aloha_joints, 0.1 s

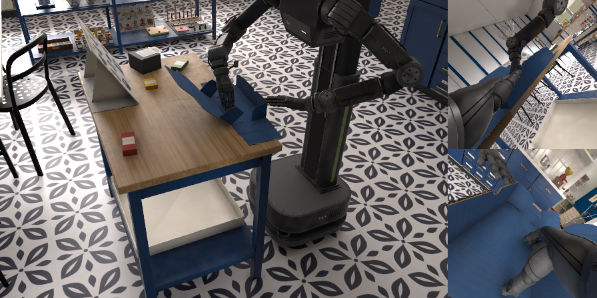R joints 31 34 -58 106 63 -60 -33, 399 -31 793, 1 2 -100, 11 99 2, 81, tips 13 -8 103, 17 89 104, 3 90 105, -11 90 102, -23 88 85. L joints -53 31 -14 126 118 -9 -114, 228 110 779, 43 -36 -83, -64 53 -56, 25, tips 46 -87 63, 23 -121 81, 4 -128 86, -15 -122 82, -34 -104 71. Torso joints 733. Base. Camera 1031 1338 1651, -33 -74 -59, -91 41 0
[-0.922, 0.545, -0.245, 2.201, 2.051, -0.157, -1.986, 0.31, 0.046, -0.087, 0.063, 0.023, -0.121, 0.081, 0.004, -0.128, 0.086, -0.015, -0.122, 0.082, -0.034, -0.104, 0.071, 0.533, 0.599, -1.007, 1.848, 1.100, -1.046, -0.576, 1.00, 0.013, -0.008, 0.103, 0.017, 0.089, 0.104, 0.003, 0.090, 0.105, -0.011, 0.090, 0.102, -0.023, 0.088, 0.085, 0.733, 0.000, 0.000, 0.000]

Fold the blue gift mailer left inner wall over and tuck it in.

[-0.965, 0.497, -0.208, 2.192, 2.053, -0.212, -2.021, 0.31, 0.046, -0.087, 0.063, 0.023, -0.121, 0.081, 0.003, -0.129, 0.086, -0.017, -0.124, 0.080, -0.034, -0.105, 0.070, 0.536, 0.588, -1.022, 1.825, 1.092, -1.060, -0.579, 0.87, 0.013, -0.006, 0.103, 0.017, 0.089, 0.104, 0.006, 0.083, 0.107, -0.011, 0.090, 0.102, -0.024, 0.089, 0.086, 0.732, 0.000, 0.000, 0.000]
